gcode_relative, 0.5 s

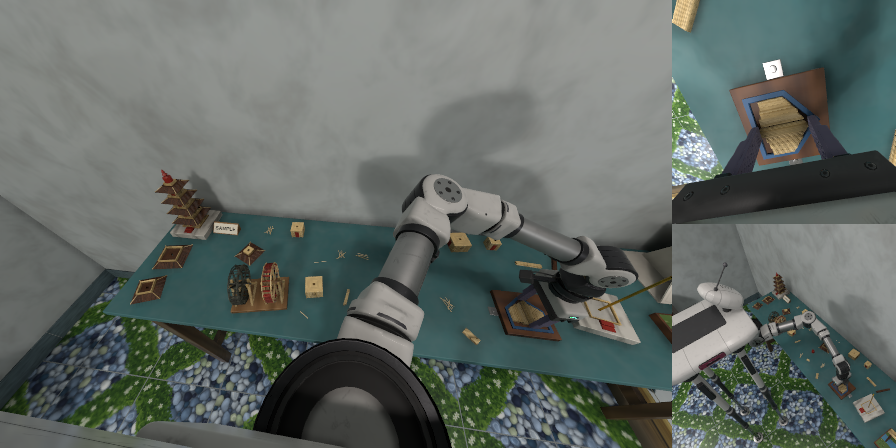R 548 -475 38, 1 1 -100, 100 1 1, 65. Base. Camera 248 10 638, 67 9 -74, 13 -99 0

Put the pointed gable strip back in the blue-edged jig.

G91 G1 X-0.8 Y-0.1 Z-6.2 A0.0 B0.0 C0.0 S61.3
